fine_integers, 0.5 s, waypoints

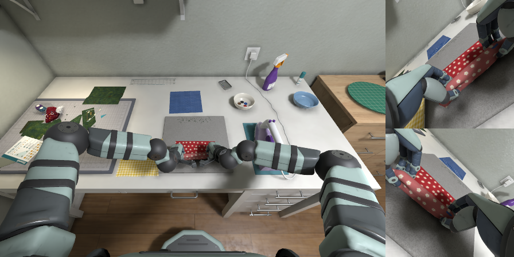R 491 -74 147, 4 19 -98, 100 5 5, 6, tips 14 29 103, 18 47 105, 3 46 105, -10 45 102. L 482 47 148, 6 -19 -98, -100 -5 -5, 8, tips 13 -28 104, 17 -48 105, 4 -47 105, -11 -47 102. Base. Head 0 52. Camera 129 0 815, 61 0 -79, 0 -100 0
49075,-7423,14723,-20843,-22035,-2549,568,1354,2857,10314,1794,4735,10532,347,4636,10456,-1042,4458,10207,48229,4713,14779,21938,-20917,2688,764,1347,-2769,10374,1736,-4845,10474,383,-4741,10527,-1059,-4704,10184,0,0,0,9,9073

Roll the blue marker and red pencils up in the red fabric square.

49058,-7441,14517,-20860,-22012,-2532,0,1454,4114,9921,1712,3774,10187,370,4170,10253,-1008,4230,10120,48217,4762,14624,21943,-20911,2661,0,1433,-4148,9994,1750,-4170,10274,378,-4235,10318,-1037,-4663,10219,-3,2,-2,3,9073
